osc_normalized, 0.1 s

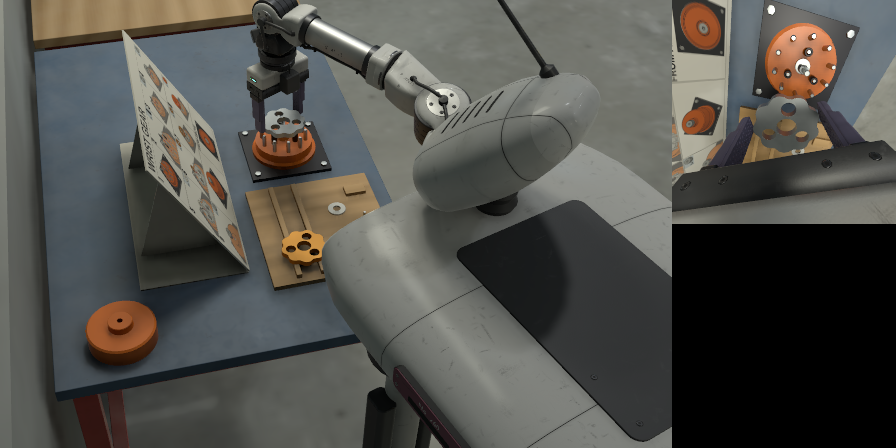R 852 -71 132, -1 0 -100, 19 -98 0, 81. Base. Camera -440 595 1208, 62 -38 -68, -51 -86 2

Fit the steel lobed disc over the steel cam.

[0.089, -0.044, -0.008, 0.011, -0.001, -0.083, -0.29, 0.000, 0.000, 0.000]
